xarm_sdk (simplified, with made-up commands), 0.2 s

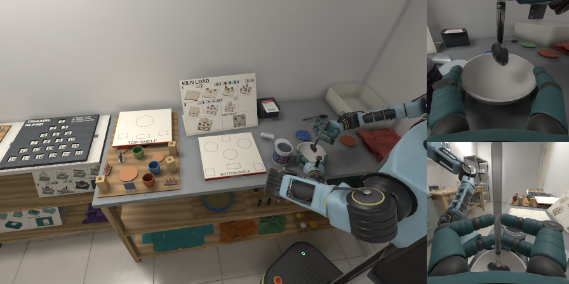R 393 -196 188, 21 98 1, 98 -21 0, 4, tips 19 -10 108, 19 10 108, -19 10 108, -19 -10 108. L 375 -190 51, 60 -77 -21, -79 -62 0, 112, tips 18 66 131, 19 -66 131, -19 -67 131, -19 67 131. Base. Camera 102 667 918, 53 -45 -72, -63 -78 2
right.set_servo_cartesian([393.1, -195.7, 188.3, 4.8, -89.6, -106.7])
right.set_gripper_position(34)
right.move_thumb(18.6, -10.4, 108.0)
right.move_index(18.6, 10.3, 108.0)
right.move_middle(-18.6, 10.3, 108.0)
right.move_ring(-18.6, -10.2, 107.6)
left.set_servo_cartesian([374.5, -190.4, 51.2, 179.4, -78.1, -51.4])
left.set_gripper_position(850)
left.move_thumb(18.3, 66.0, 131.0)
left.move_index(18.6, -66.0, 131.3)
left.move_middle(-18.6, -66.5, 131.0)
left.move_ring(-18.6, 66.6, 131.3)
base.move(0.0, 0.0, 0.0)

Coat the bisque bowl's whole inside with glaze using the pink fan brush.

right.set_servo_cartesian([403.0, -199.9, 155.7, -2.5, -89.6, -99.4])
right.set_gripper_position(0)
right.move_thumb(18.6, -4.7, 104.3)
right.move_index(18.6, 1.4, 101.7)
right.move_middle(-18.6, 2.1, 102.0)
right.move_ring(-18.6, -1.6, 101.1)
left.set_servo_cartesian([374.5, -190.3, 49.1, 179.7, -77.8, -51.7])
left.move_thumb(16.6, 66.1, 131.4)
left.move_index(18.6, -64.6, 132.0)
left.move_middle(-18.6, -65.6, 131.1)
left.move_ring(-18.6, 65.7, 131.4)
